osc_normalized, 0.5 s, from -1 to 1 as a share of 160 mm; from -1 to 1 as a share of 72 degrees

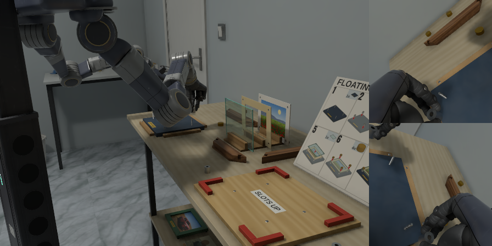R 562 -63 102, 0 0 -100, 92 39 0, 8, tips 15 33 124, 23 56 125, 6 57 125, -10 43 56, -22 42 51. L 593 160 113, -1 0 -100, -92 39 1, 8, tips 14 -33 124, 24 -56 126, 6 -56 125, -10 -43 56, -22 -42 51. Base. Camera -408 -1115 463, 63 72 -28, 74 -67 -5

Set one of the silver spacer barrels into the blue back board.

[0.092, 0.182, -0.092, -0.004, 0.005, -0.006, 1.00, 0.000, 0.000, 0.000, 0.000, 0.000, 0.000, 0.000, 0.000, 0.000, 0.000, 0.000, 0.000, 0.000, 0.000, 0.000, -0.001, 0.001, 0.001, 0.000, 0.000, 0.000, 1.00, 0.000, 0.000, 0.000, 0.000, 0.000, 0.000, 0.000, 0.000, 0.000, 0.000, 0.000, 0.000, 0.000, 0.000, 0.000, 0.000, 0.000, 0.000]
